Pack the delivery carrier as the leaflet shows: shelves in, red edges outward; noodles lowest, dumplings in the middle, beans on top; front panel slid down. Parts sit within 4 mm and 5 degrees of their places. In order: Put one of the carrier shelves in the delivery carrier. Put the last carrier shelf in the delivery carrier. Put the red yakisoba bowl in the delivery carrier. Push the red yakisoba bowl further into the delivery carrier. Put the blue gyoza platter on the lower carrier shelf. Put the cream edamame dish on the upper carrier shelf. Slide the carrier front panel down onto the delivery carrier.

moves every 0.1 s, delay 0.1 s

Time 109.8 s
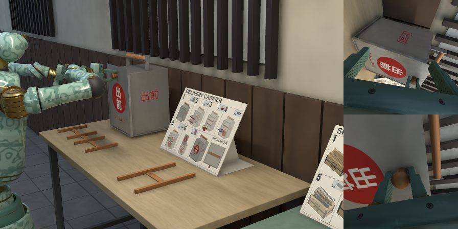C515 R432594797584516552514401508029e419587705 L378605833594531517531405504110e258587850

hold
hold
R499499499500500500526
hold
hold
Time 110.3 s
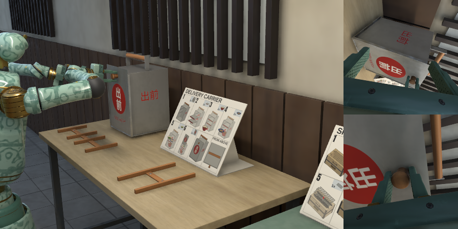C515 R431594797584516552514401508046e419587705 L378605833594531517531405504110e258587850

hold
R499500499
R495499496
R489497493
R482495488
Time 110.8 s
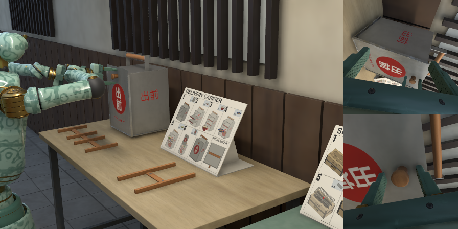C515 R431594796584516552514401508055e419587705 L378605833594531517531405504110e258587850

R479495483
R481495477e503500493
R485495470
R490494465
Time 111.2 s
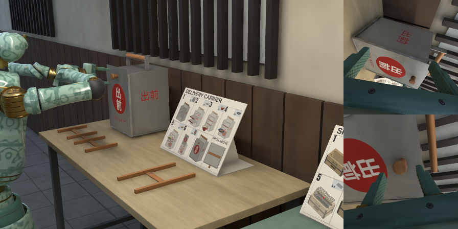C515 R423592790584516553514401508055e420588703 L378605833594531517531405504110e258587850

R494495466
R497497474
R498498483
hold
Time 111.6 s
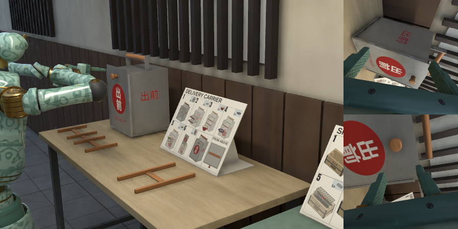C515 R419590777583516553514401508055e422589696 L378605833594531517531405504110e258587850

hold
hold
R500500499
hold
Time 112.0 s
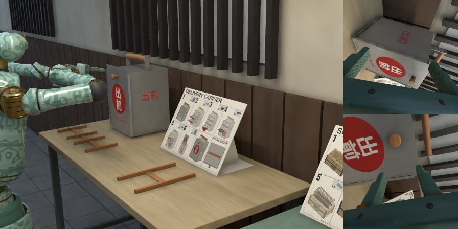C515 R419590775584516552514401508055e423589695 L378605833594531517531405504110e258587850

hold
hold
hold
hold
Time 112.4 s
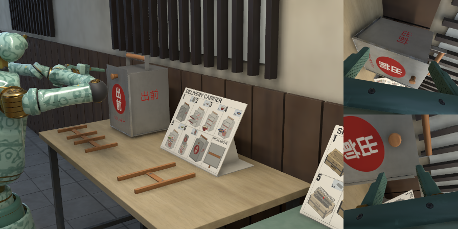C515 R419590775584516552514401508055e423589695 L378605833594531517531405504110e258587850

hold
hold
hold
hold
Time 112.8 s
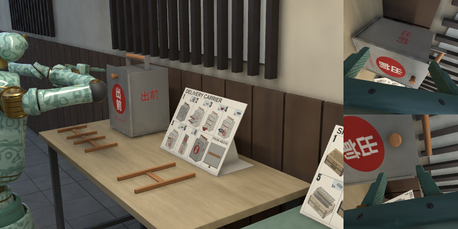C515 R419590775584516552514401508055e423589695 L378605833594531517531405504110e258587850

done
